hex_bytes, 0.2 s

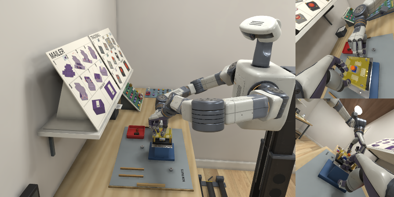R 94 647 1181, -5 81 -59, -5 -59 -80, 36, tips 15 21 125, 23 72 125, 6 73 125, -10 40 66, -21 39 60. L 70 585 1066, -1 100 0, 66 0 -75, 25, tips 15 -27 125, 24 -64 125, 6 -69 126, -10 -40 66, -21 -39 59. Base. Camera 1579, 1 36 93, 100 -2 0

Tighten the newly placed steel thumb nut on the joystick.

800800800800800800C7F8008008008008008008008008008008008008008008007A2711800800800800C2D8008008007FE7C681280C80E7FA800800800800800800800800800
